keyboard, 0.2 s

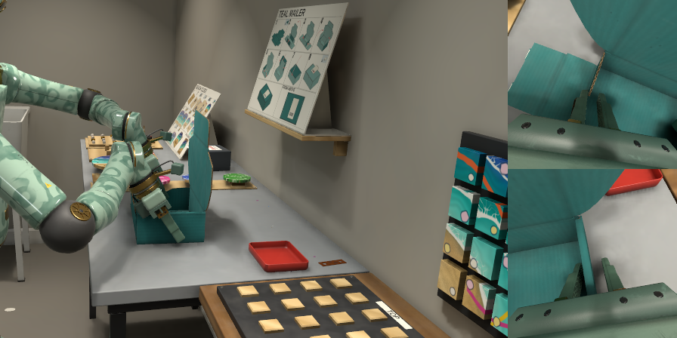R -148 445 1192, 56 83 5, 26 -11 -96, 34. L -219 414 1405, 42 89 20, 42 1 -91, 18. Base. Camera 468, 1 23 97, 100 -7 0

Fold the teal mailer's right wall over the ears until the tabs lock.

R> a1 r8 s1 k1 j1 L> a9 r25 w8 k1 e1 j4
